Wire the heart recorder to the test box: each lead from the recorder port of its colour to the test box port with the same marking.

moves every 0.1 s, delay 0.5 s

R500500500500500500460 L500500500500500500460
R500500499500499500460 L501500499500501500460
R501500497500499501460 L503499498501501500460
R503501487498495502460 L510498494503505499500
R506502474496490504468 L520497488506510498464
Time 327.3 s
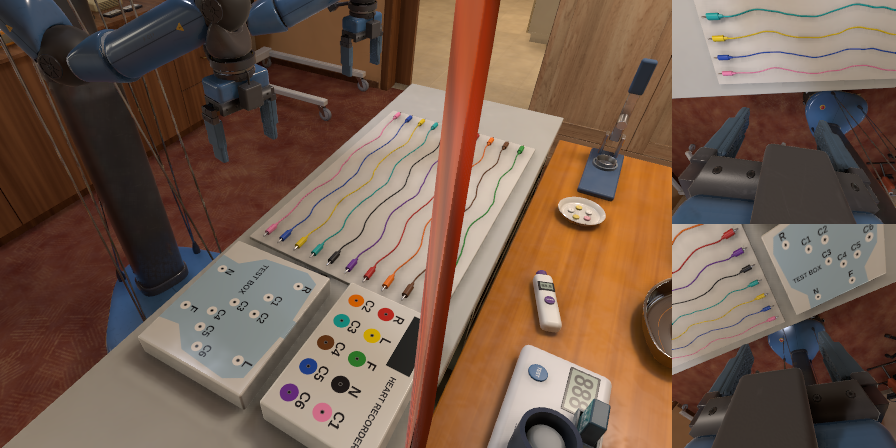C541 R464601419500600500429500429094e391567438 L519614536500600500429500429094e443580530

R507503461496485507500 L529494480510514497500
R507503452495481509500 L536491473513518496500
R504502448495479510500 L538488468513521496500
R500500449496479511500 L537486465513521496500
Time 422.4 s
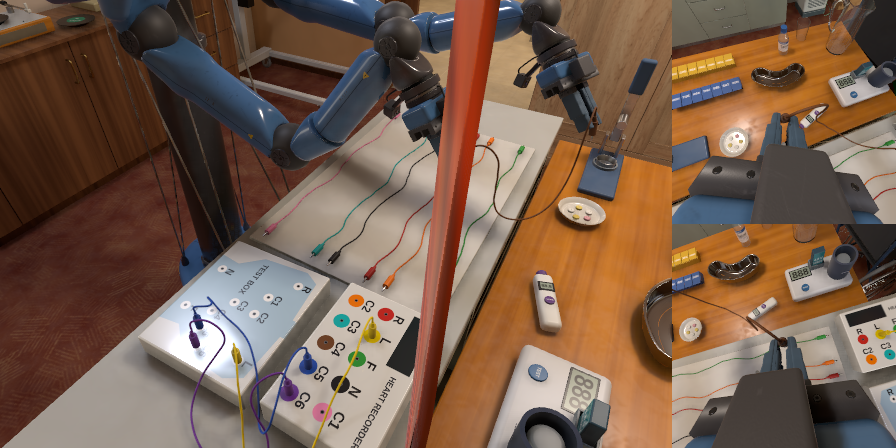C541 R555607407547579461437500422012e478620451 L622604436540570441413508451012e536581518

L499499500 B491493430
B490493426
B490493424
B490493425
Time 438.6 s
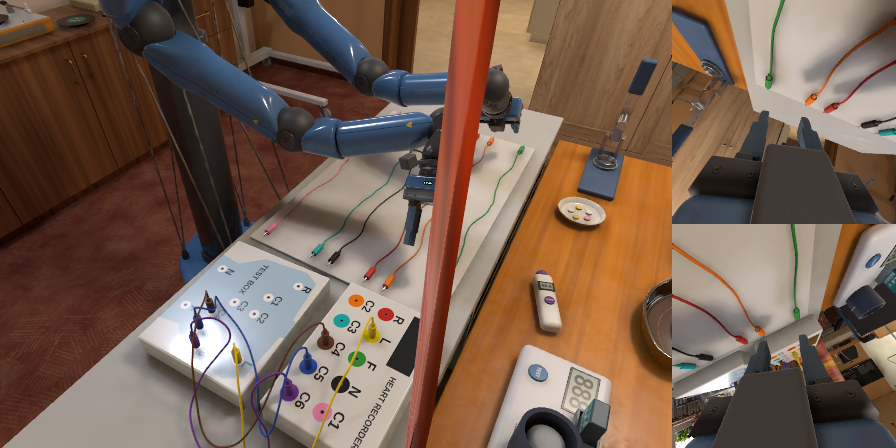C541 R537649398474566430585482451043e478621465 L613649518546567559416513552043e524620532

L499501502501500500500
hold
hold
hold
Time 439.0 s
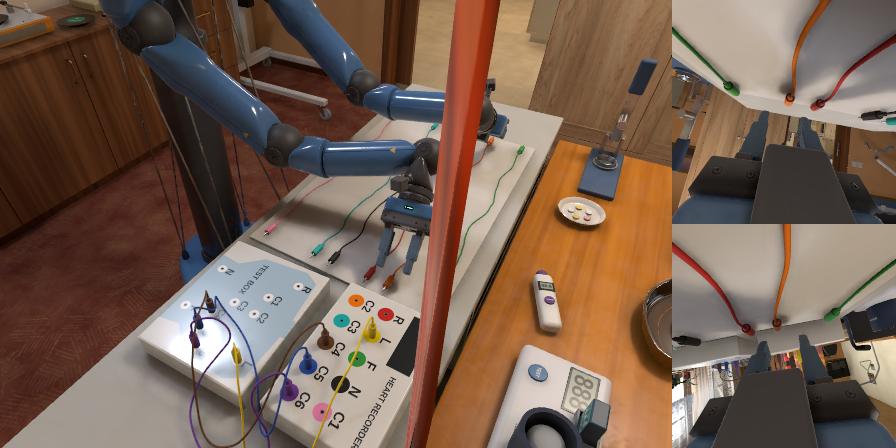C541 R528655394467558426591499459043e472629465 L610655524548557566419500558043e520628535

hold
R500502500501500500488 L501502500500500500488
R501505499 L502506500
R501510499 L502511500
R501513500 L501513500
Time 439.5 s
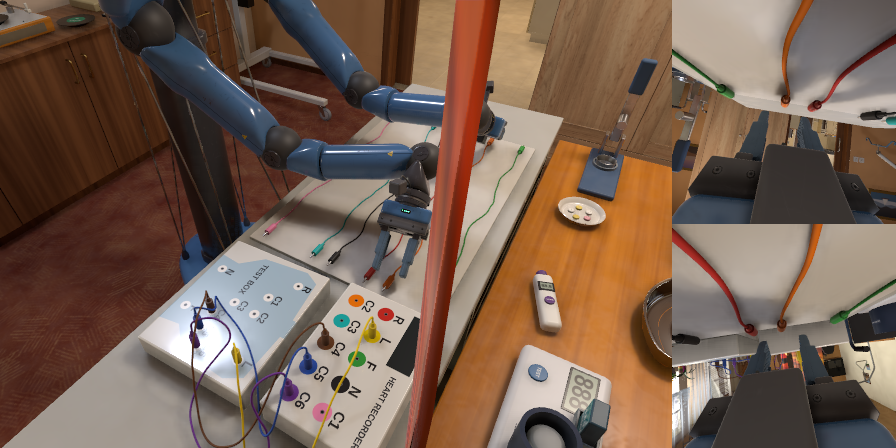C541 R527655394467557425591500459043e472629465 L610655525548557567419500558043e519628535

R500511500 L500511500500500501500
R500506500500500500500 L500507500
R499503500 L500503500
hold
hold
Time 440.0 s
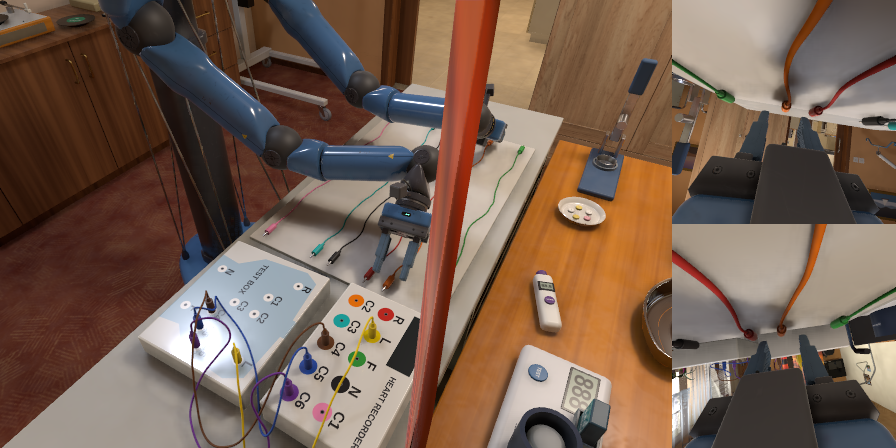C541 R528659394467558426591500459031e472629465 L611659525548557567419500558031e520628535

R500500500500500500470 L500501500500500500469
hold
hold
hold
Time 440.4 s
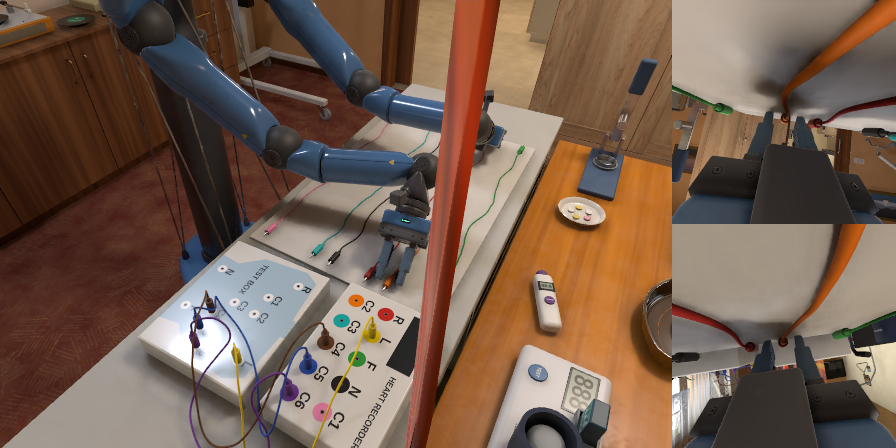C541 R528661394467558426591500459031e472629465 L611661525547557567419500558031e520627535

hold
hold
hold
hold
hold
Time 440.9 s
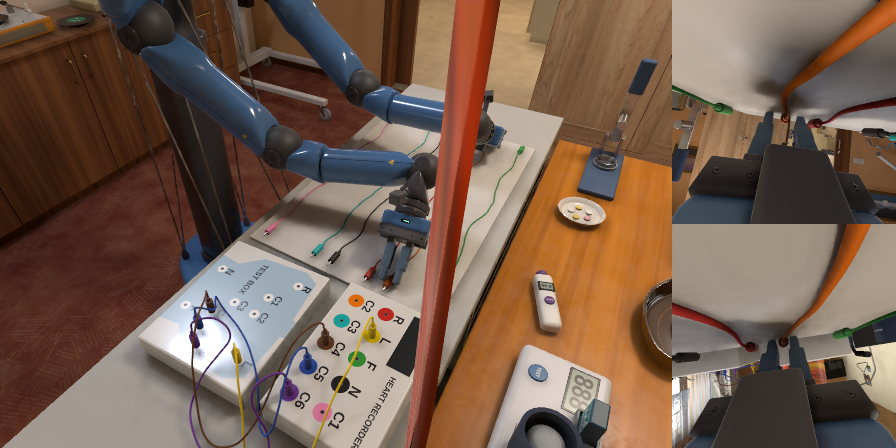C541 R528661394467558425591500459012e472629465 L611661525548557567419500558024e520627535

hold
hold
hold
R501501500
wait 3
R501499501 L499499500
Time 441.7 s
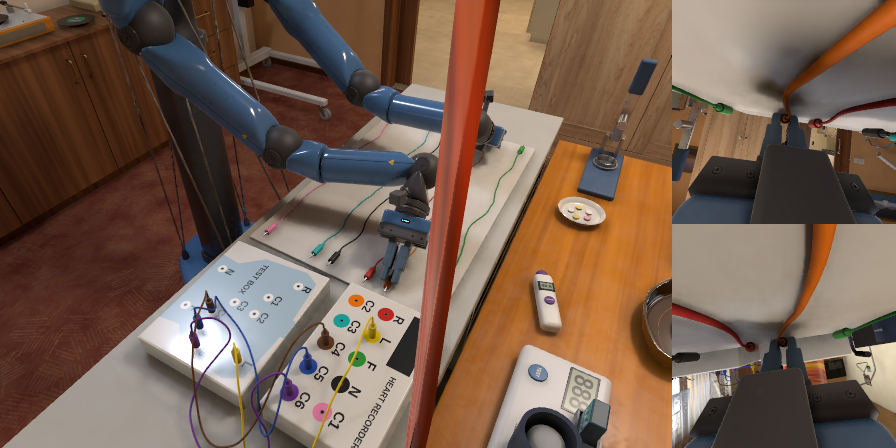C541 R528661394467558425591500459012e472629465 L611661525548557567419500558012e520627535

R501496502 L499496499
R503486505 L497486495
R505477507 L495476491
R506472508500502497500 L495472487497500499500
R505472506500504493500 L497474482495500499500
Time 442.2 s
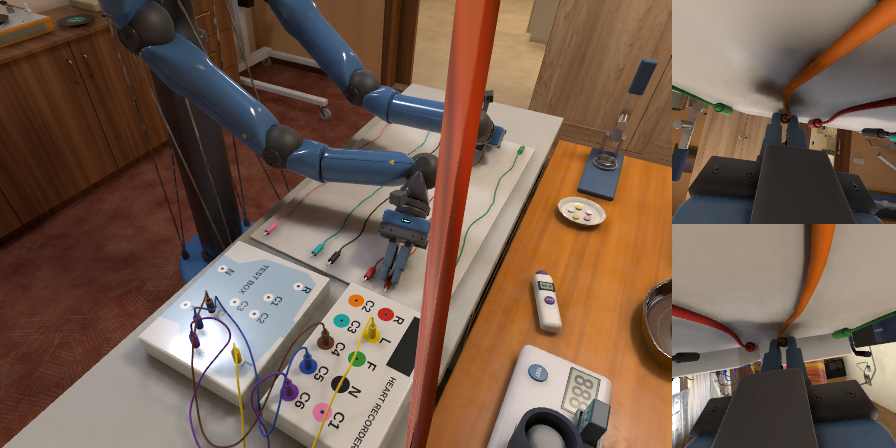C541 R528661394466558425591500459012e472629465 L611661525548557567419500558012e520627535

R504478501500507488500 L501483476491500498500
R503485496500511483500 L505491471486500497500
R502490493500513480500 L507496468483500497500
R502492491500514478500 L507498466482500497500
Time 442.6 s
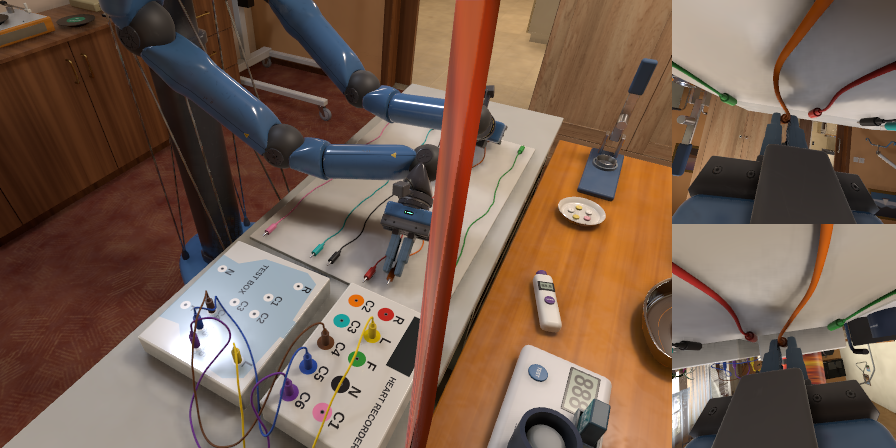C541 R530654396467558426591500459012e474627466 L609654522548558566419500558012e520626533

R502491491501514478500 L505497465481500498500
R503489492501514478500 L504495464481499499500
R503489492501514478500 L503494464481498499500
R502489492501515479500 L501493463480498499500
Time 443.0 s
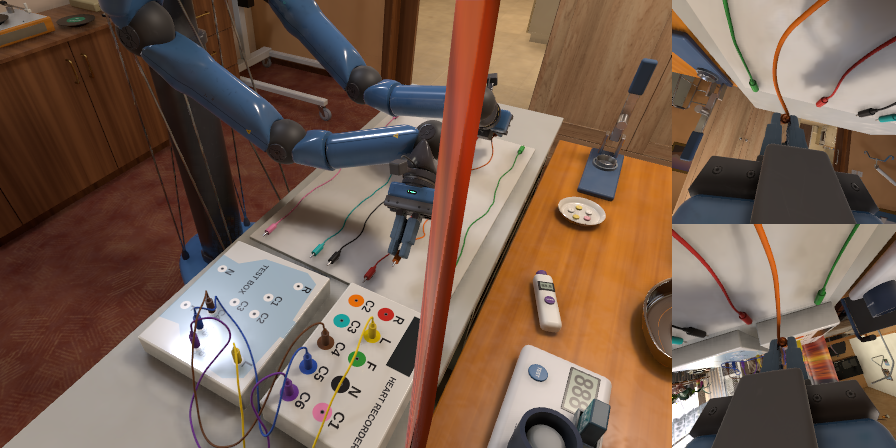C541 R531645396470565430583481447012e475624463 L610648511550566556419513557012e522620529

R502488492502515479500 L500491463480498500500
R503487493502515479500 L499489463480497501500
R502486493503515479500 L497487462480496502500
R502485493503515480500 L496486462480496503500
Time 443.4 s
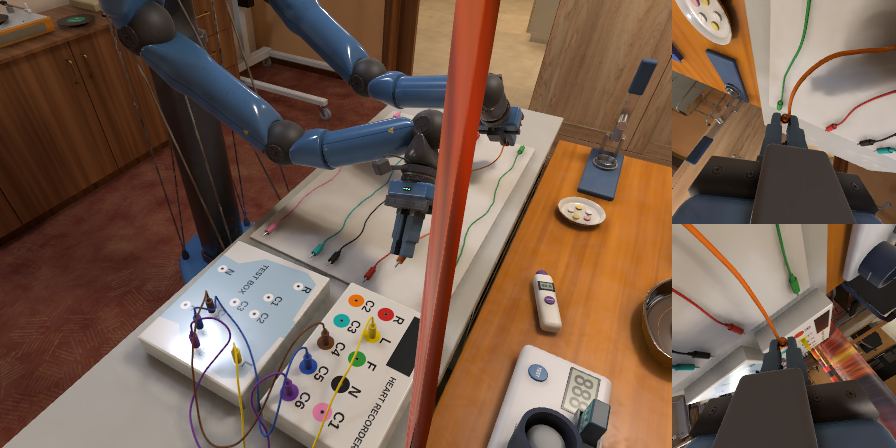C541 R533641392479574436559457432012e475623459 L613646495551578536419530550012e524613526

R502484493503516480500 L495484462480496503500
R503484493504516480500 L493482461480495504500
R502483493504515480500 L492479461480495505500
R501482493504515480500 L491477462480495505500
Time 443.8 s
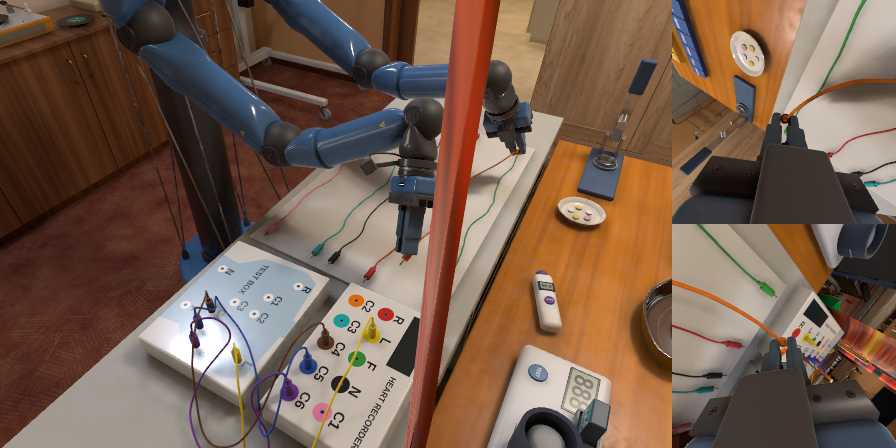C541 R534635389492581442521445419012e474621455 L612641476549587510416543532012e526606523

R501481494505516480500 L489475463480495506500
R501480494506516480500 L488474463480494508500
R501478495506515480500 L488471463479494509500
R500478495506515480500 L487469464479494509500
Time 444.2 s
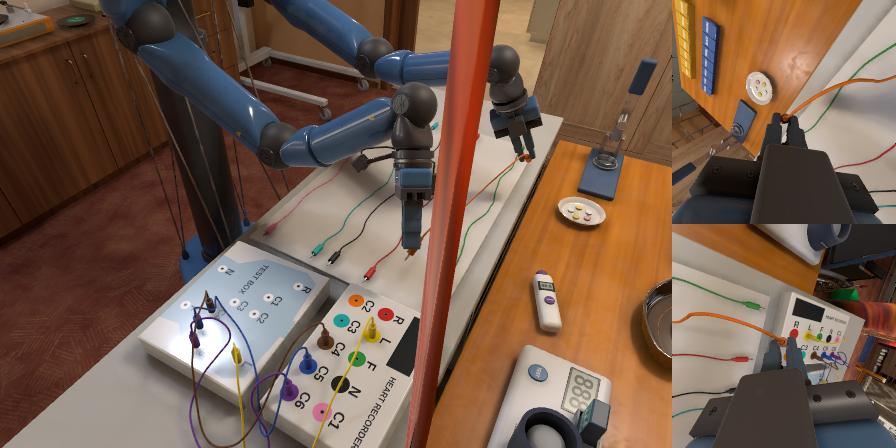C541 R535629386503585447488448416012e473619450 L610635461544589490412545515012e527598520

R499478495507515480500 L485466466480494510500
R499477495508515481500 L484465468481495511500
R499479497507513484500 L486468472483495511500
R498483498506510487500 L489474477486496509500
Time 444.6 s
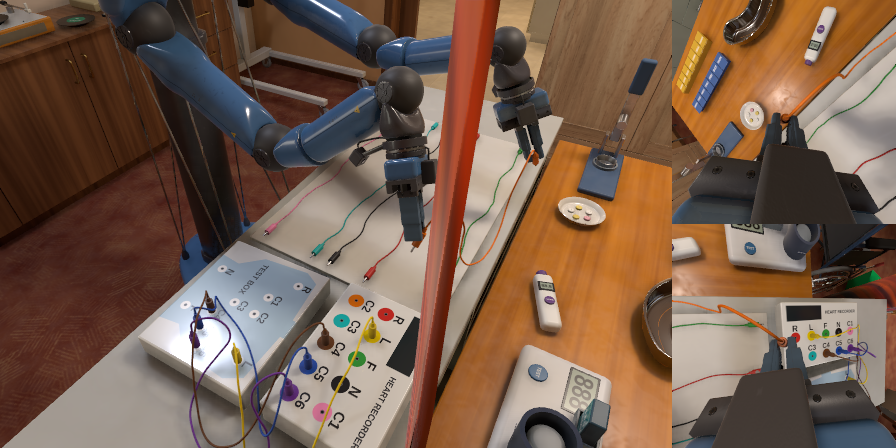C541 R536619383519586452450466420012e471617446 L604622442536586463407535491012e528590518

R499490499504506492500 L493483486491498506500
R500495499501503496500 L496492494496499503500
L499497499
hold
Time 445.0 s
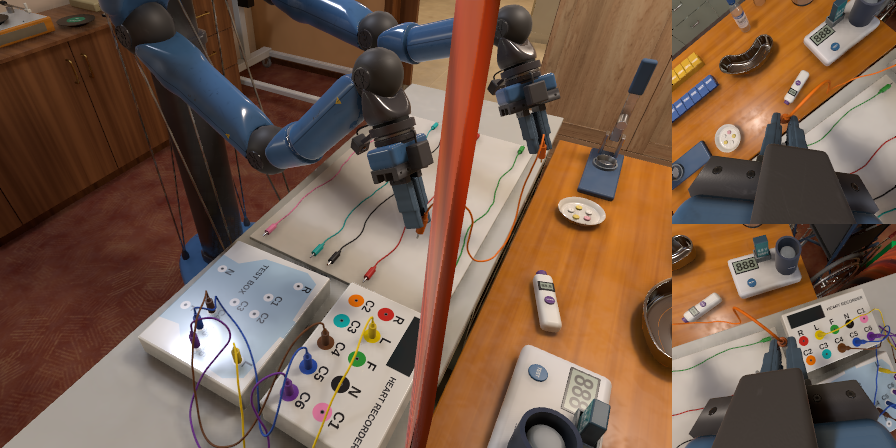C541 R536611381531584455429489430012e470616441 L599609429527579445404517477012e528582516

hold
hold
hold
hold
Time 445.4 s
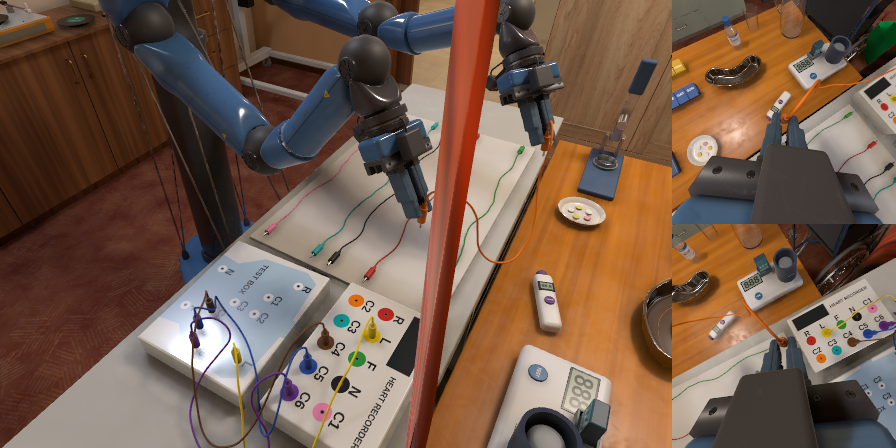C541 R535607380537582456423500436012e469616440 L596603424523574437404507472012e527580516

L500500501
hold
hold
hold
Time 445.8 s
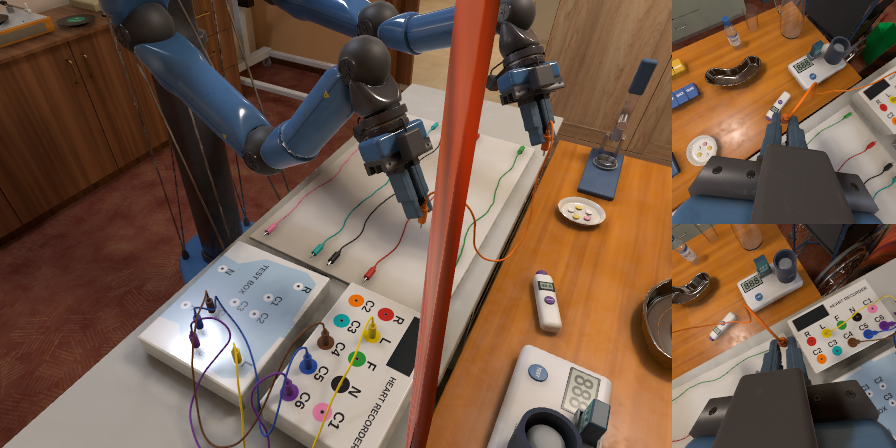C541 R535607380536582456423500436012e469616440 L596603424523574437404507472012e528580516

B500500497
B498499487
B496498472
B495496458
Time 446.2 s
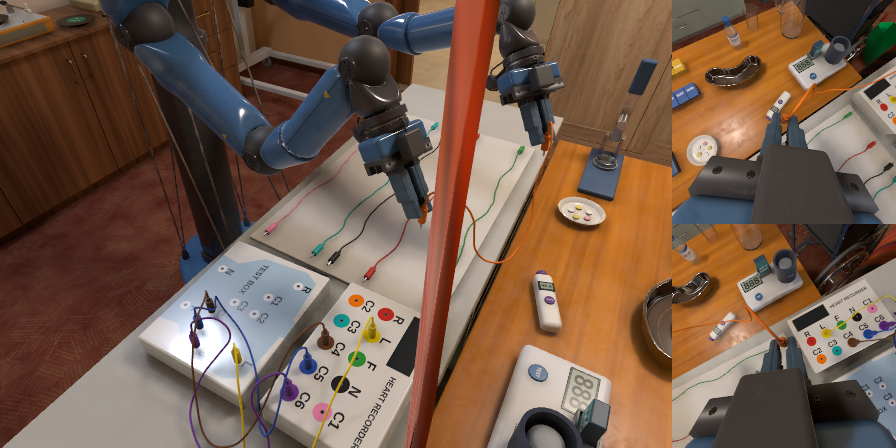C541 R535607380536582456423500436012e469616440 L596603424523574437404507472012e528580516

B493495446
B492495437
B491495432
B491495430
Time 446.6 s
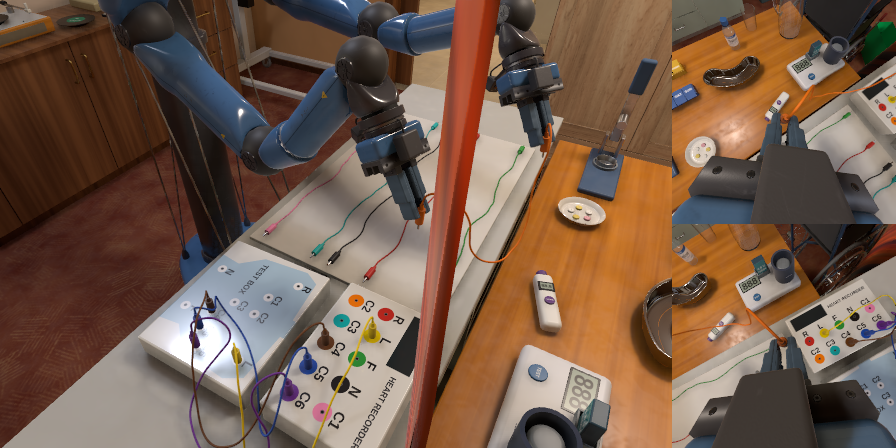C541 R528607376534582454420499440012e464616439 L591603417520574436403506476012e525580511

B491495433
B492495437
R500499501 B494496447
B495497458
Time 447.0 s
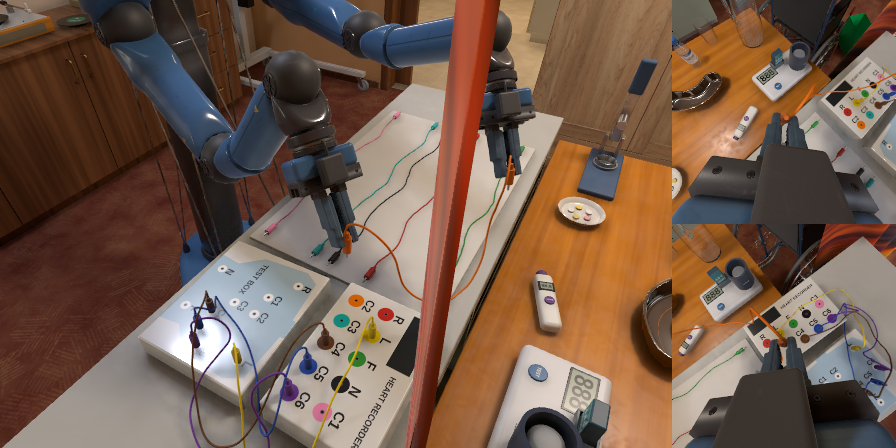C541 R490607358525582449410500455012e439616432 L559603387508574433400507495012e513580492

B497498472
B498499487
hold
hold
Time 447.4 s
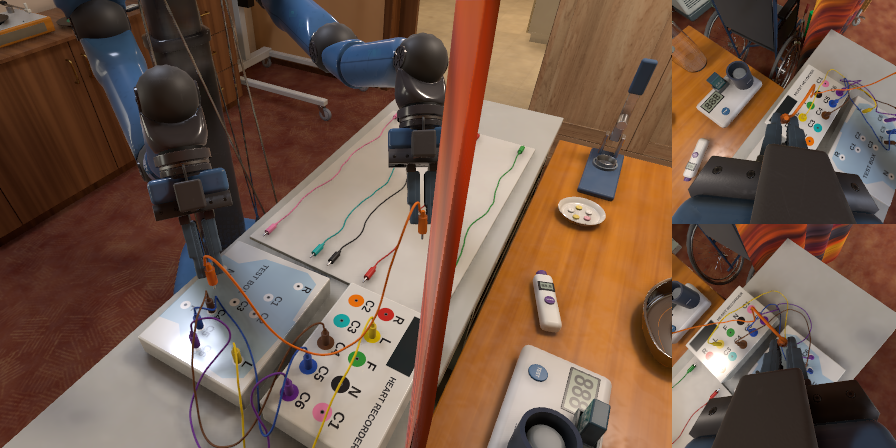C541 R448607348515582445404500473012e413616430 L521603363496574433401507514012e497580475

hold
hold
hold
R501501500 L498501501
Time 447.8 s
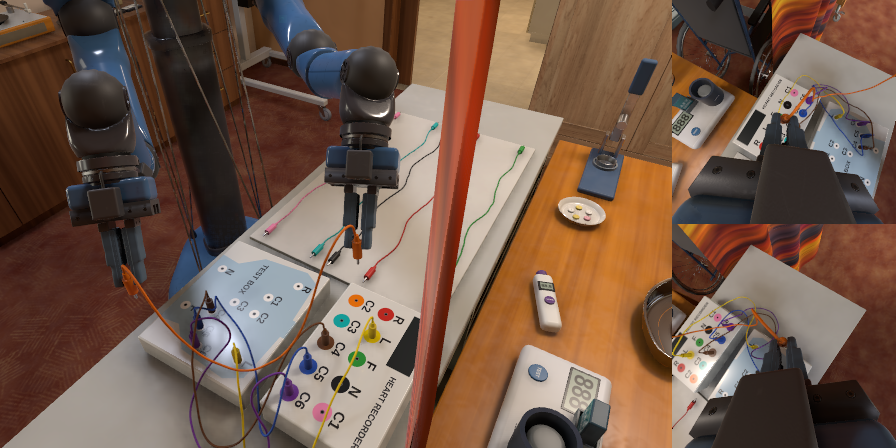C541 R437607347512582444402500478012e406616431 L511603358492574433402507519012e492580471

R505505500 L498505503501500500500
R514515499 L495517506504501501500
R522524497 L491528510506502502500
R529531500 L489535513507503503500
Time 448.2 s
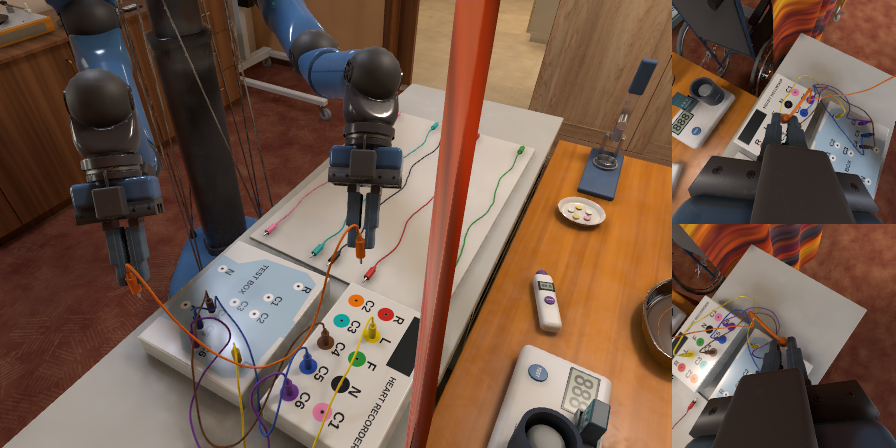C541 R437607347512582444402500478012e406616430 L512603358492574433402507519012e492580471

R532532506 L490534515507503502500
R531525516 L497525516505502501500
R527515526 L503516517503500501500
R524509533 L508509517
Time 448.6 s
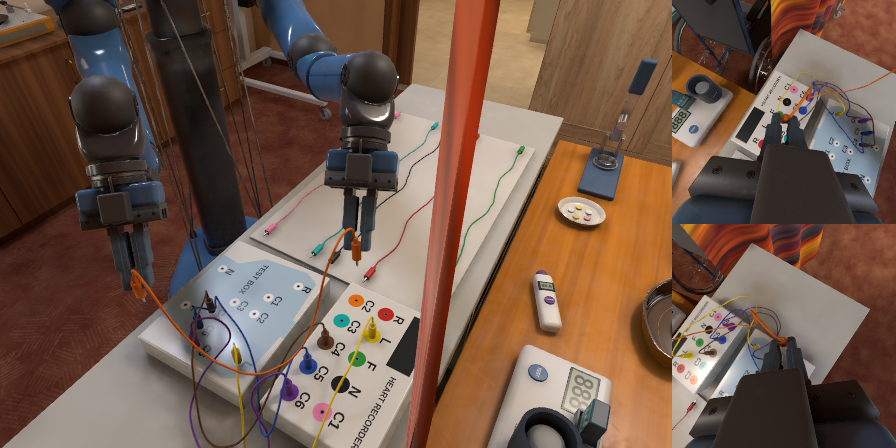C541 R443613346512582444402500478012e408617433 L509610361490577437402504521012e491585471

R522506535 L509507517
R520506535 L509507517
R517508533 L508508516
R512512525 L506512512
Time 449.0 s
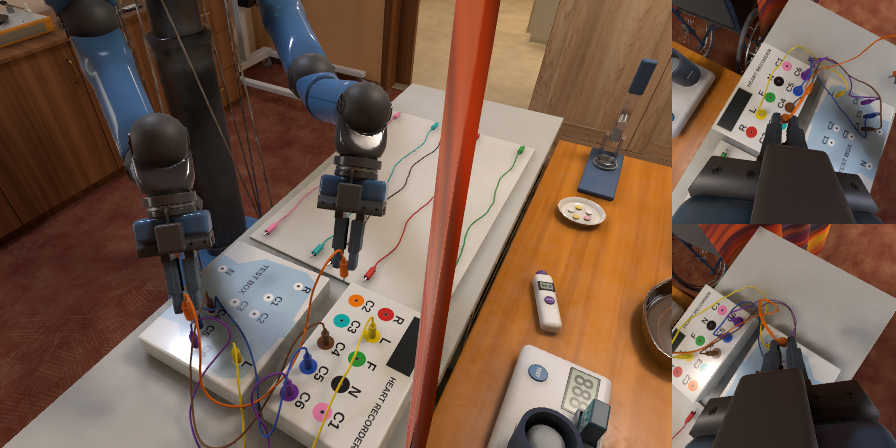C541 R455624350512582444402500479012e413623440 L507621366487581444403501524012e491596474

R507517517 L504517509
R504519509 L502518505
R501517502 L500517501
R500510500 L500511500
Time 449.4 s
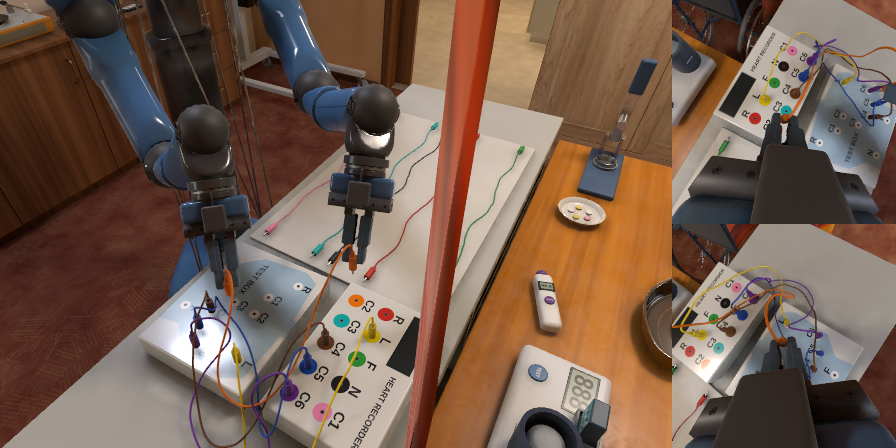C541 R465628367512582444402500478012e417629449 L511625375487582444403500523012e493606478

R500505500 L500505500
hold
hold
hold
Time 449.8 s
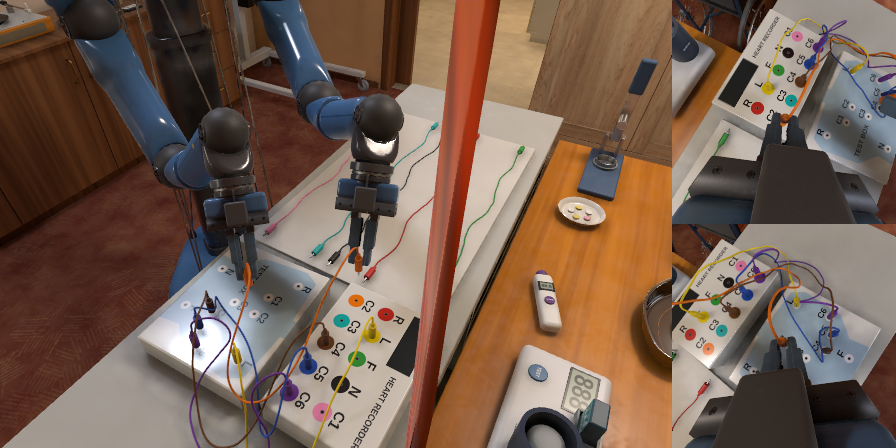C541 R467636372512582444402500478012e416634453 L512633377487582444403500523012e493611480

hold
hold
R499502500 L499502500500501500500
R498505500500499499500 L499506500
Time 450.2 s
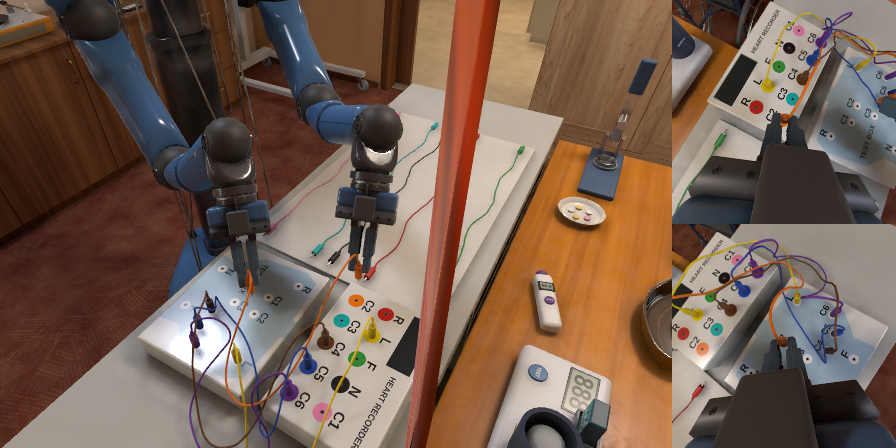C541 R467637372512582444402500478012e416634453 L512635377487582444403500523012e493612481

R498511501 L499512500
R499516501 L498516500
R499519500 L499518500
R500518500 L500517500
R500514500 L500514500
R500511501 L499511500
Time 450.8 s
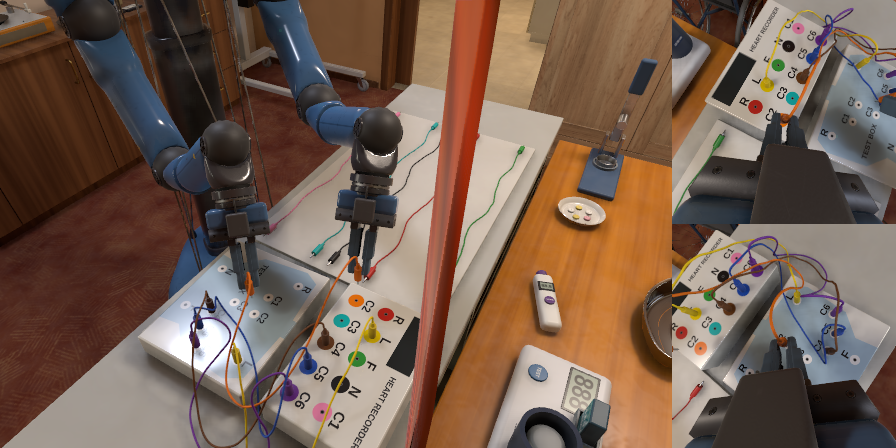C541 R467641372513582444403501478012e415636454 L512638377486582444403500524012e493613481

R499509501 L500509500
R500507500 L500507501
R500507501 L500506501
R500506501 L500506501
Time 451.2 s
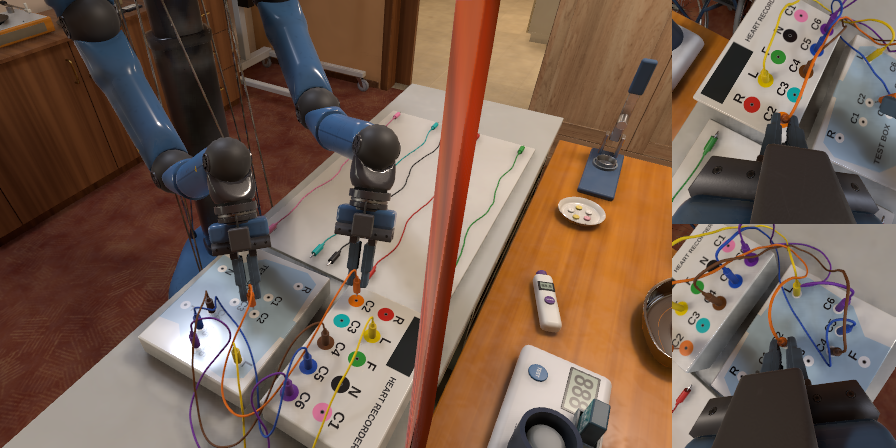C541 R467647372513582444403501478012e413639457 L512645377486582444403500524012e493615482

R500504501
hold
hold
R500506501 L500507501
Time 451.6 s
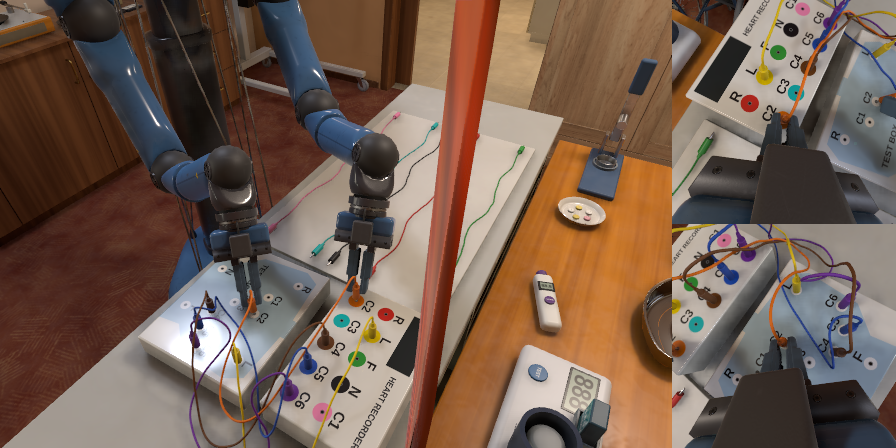C541 R467650372514581443403501478012e412640458 L512648377486581443403500524012e492617483

R500511501 L500511501
R500514501 L500515501
R500517501 L500519501
R500517501 L500519501
R500518501 L500519501
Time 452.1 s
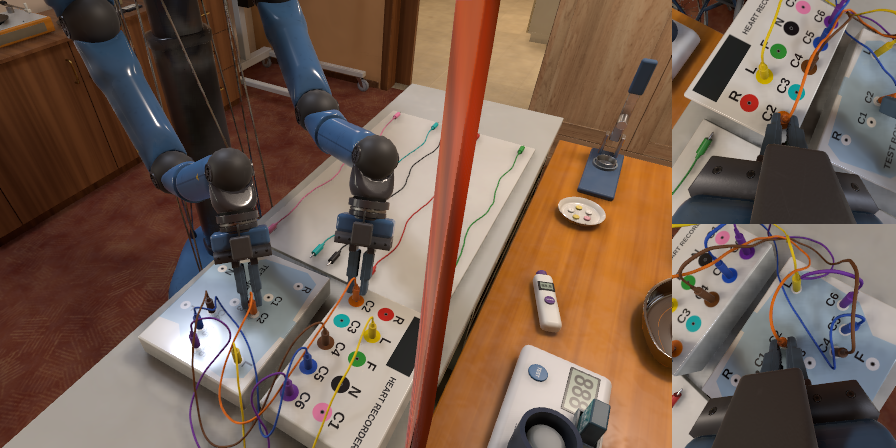C541 R467651372514581443403501478012e411640458 L512648377486581443403501524012e492617483

hold
L500518501
R500513501 L500514501
R500509501 L500509501
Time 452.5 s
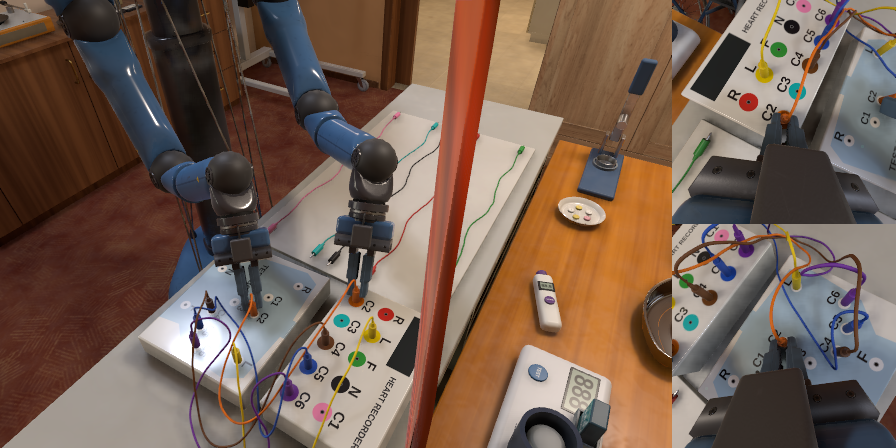C541 R467652372514579441403501478012e411641459 L512650377487580441403501524012e492618484

R500504501 L500505501
R500501501 L500501501
R500498501 L500499501
R500497501 L500497501
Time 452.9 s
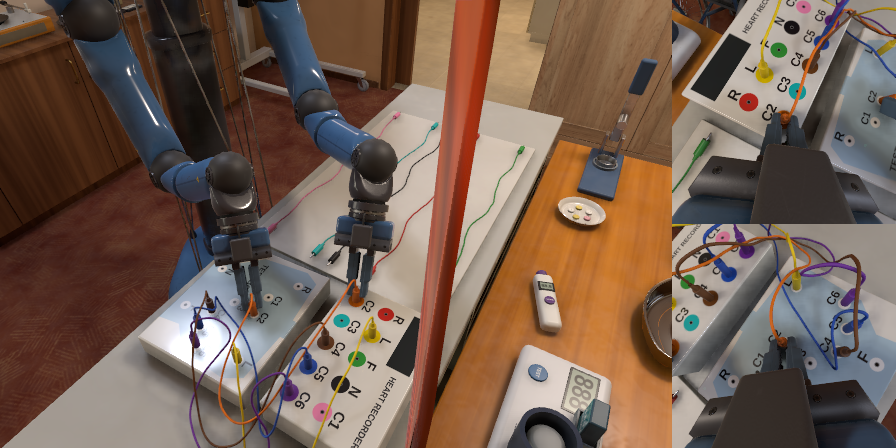C541 R467652372514579441403501478012e411641459 L512650377487580441403501524012e492618484

hold
hold
R500497501500500500510 L500497502500500500510
hold
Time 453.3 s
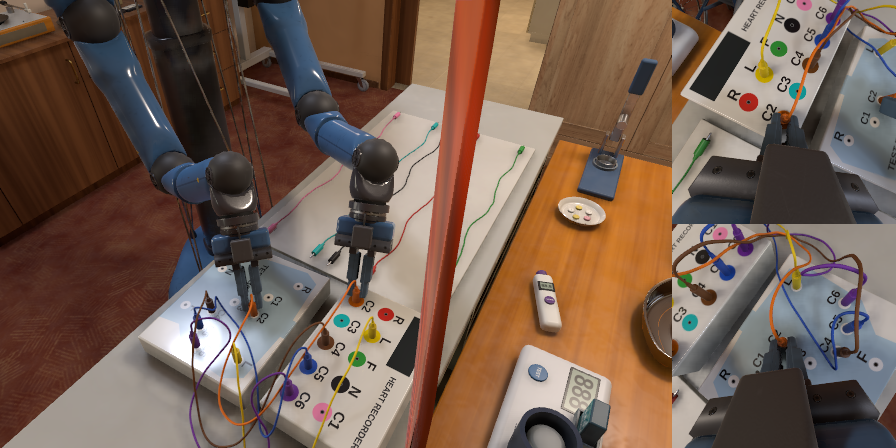C541 R467652372513582444403501478012e411641458 L512650376486581444403500524012e492617483

hold
hold
hold
L500499501
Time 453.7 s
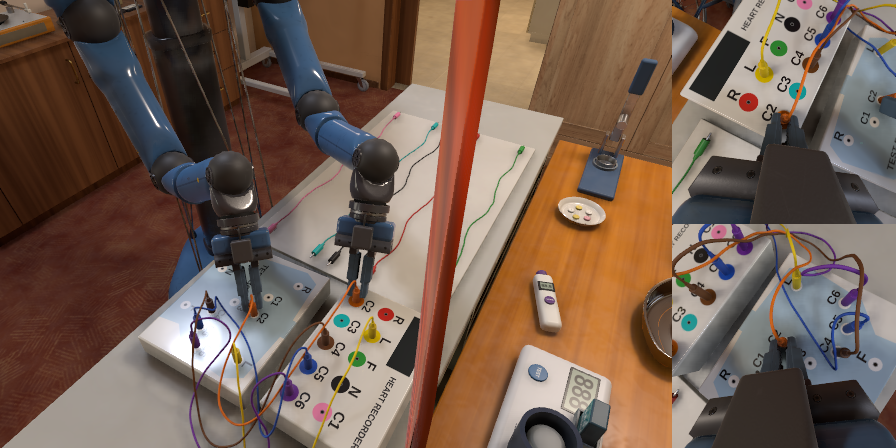C541 R467652372513582445403500478014e412640458 L512650376486582444403500524012e492617483

R500499501 L500500500
R500498501 L500498500
R499492504 L500492503
R498483508 L501483508
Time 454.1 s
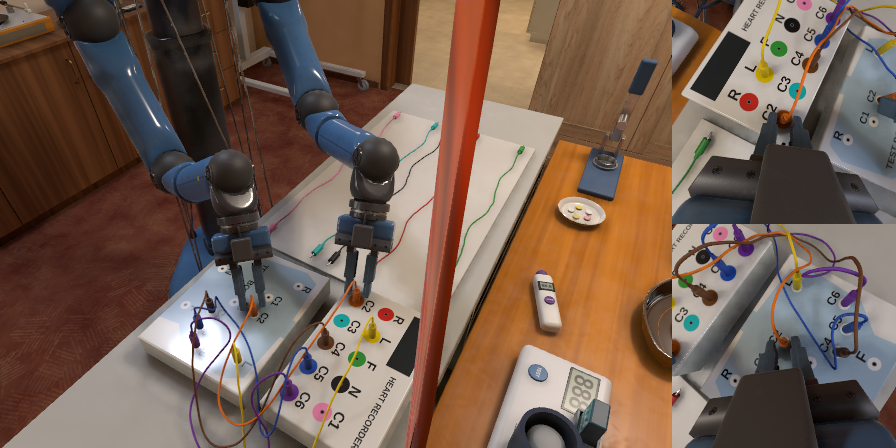C541 R467651372513582444403500478022e412640457 L512649377486582444403500524022e492617483

R498475509500499501500 L503475512
R500469508500498502500 L505470514500501499500
R504469501500495505521 L507470515499503498521
R510474489501490510500 L510475514498504496500
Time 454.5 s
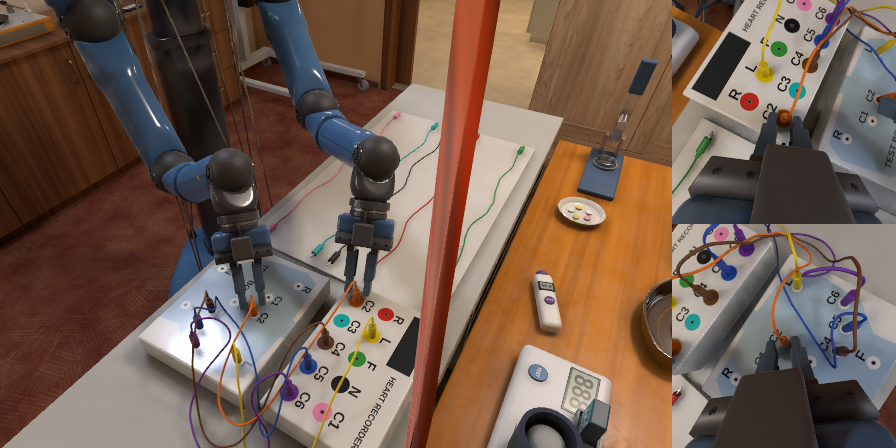C541 R466649373513582444403500478022e412640458 L512647378486582444403500524022e492617483

R515477478502486514500 L512480514498506494500
R516478473503483516500 L514483514497507493500
R515477473503481516500 L514484515496508493500
R513475475503481516500 L513485516496508493500
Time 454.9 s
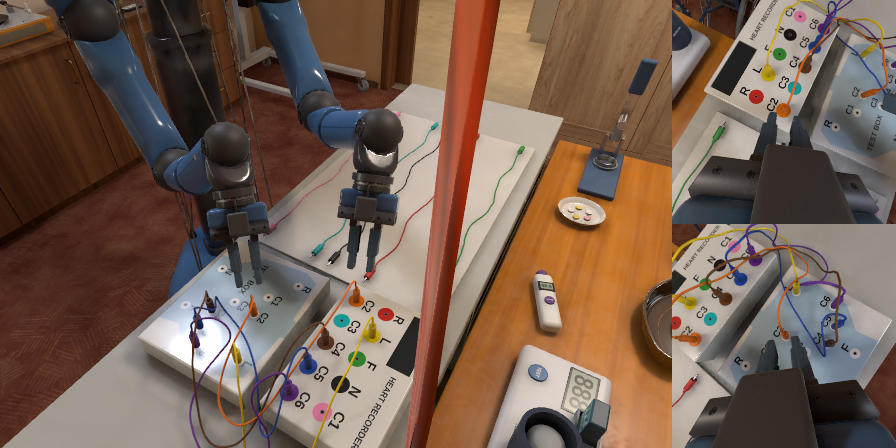C541 R467638375512582445404497474022e415636455 L514635383486581444403502526022e494618484

R509472478503481516500 L512485517497508492500
R506471481503480515500 L512485517497508492500
R503470484504480515500 L512485517497507492500
R500469487505480515500 L511486518497507492500
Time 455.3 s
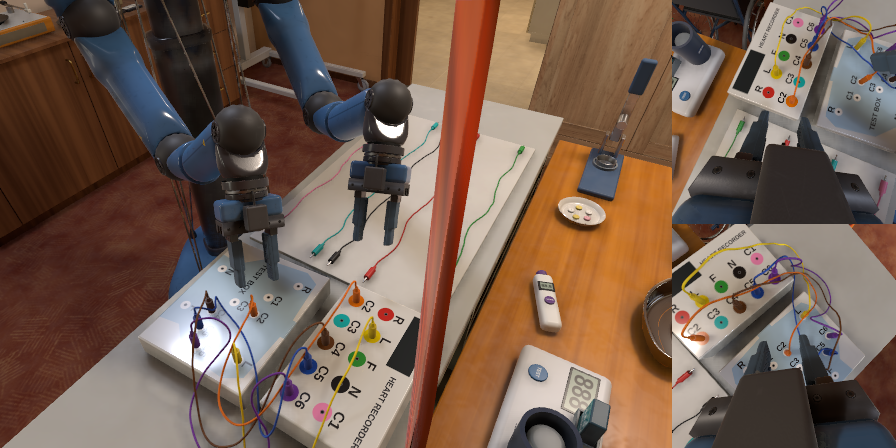C541 R474627363505587451419475447043e424618444 L521626390489580441408514537043e497620487

R498471491505482513500 L510488517498507492500
R496476495504485510500 L507490515498506493500
R496482497503489507500 L505492510499504495500
R498490499502494504500 L503496505499502498500
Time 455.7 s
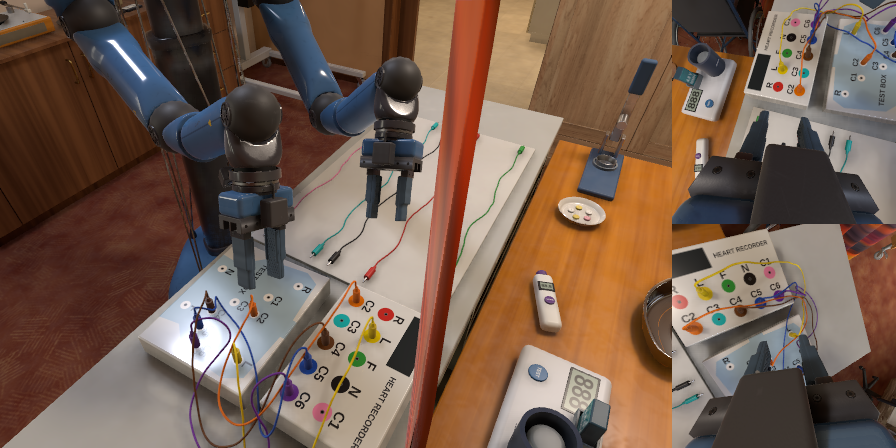C541 R477614355497590457446463424043e429595436 L526620398492578438415528546043e500622490

L501498502
R500500500500499500500 L500500501500500500500
hold
hold
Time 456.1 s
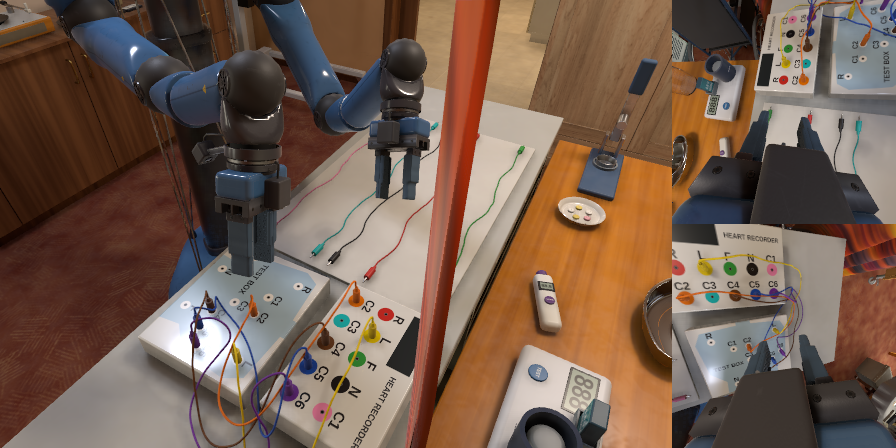C541 R475605353493592461467461414043e430575433 L529616403494577436422536551043e502624492

hold
L500499500 B497498501
R500499500 B490492502
B479483504
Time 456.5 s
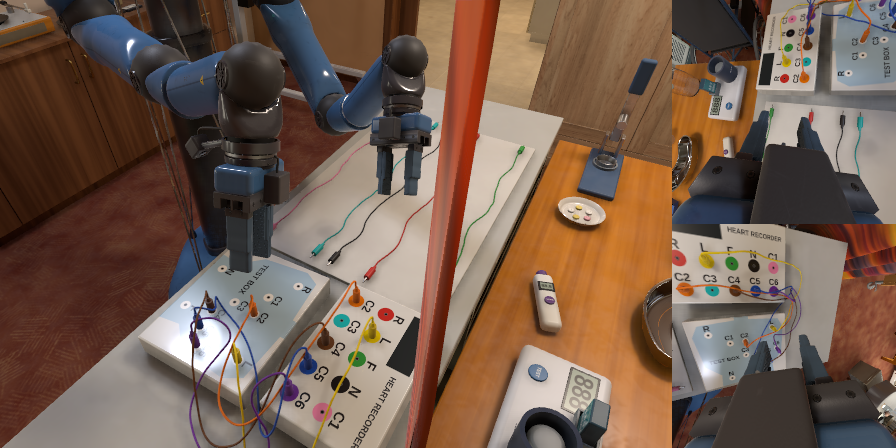C541 R475604353493592462470462413043e430573433 L529616404494577436422536551043e503624493

B469475506
B462469507
B459467508
B460468508
B466473507
